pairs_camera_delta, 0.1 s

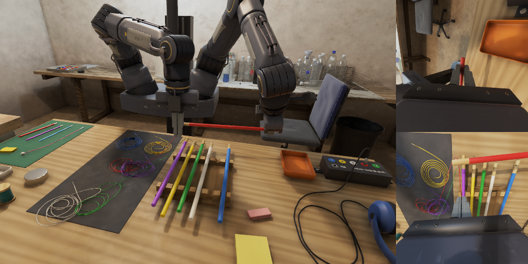R -58 -1 627, -3 91 41, 99 7 -9, 1. L 228 -9 678, 22 48 85, -11 88 -47, 9. Camera 368, 2 -90 -44

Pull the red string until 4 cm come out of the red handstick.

R: position x=+0 y=+2 z=-6 rotation rx=-0.2 ry=+0.0 rz=+0.0 grip=+3 | L: position x=+0 y=+0 z=+0 grip=-3
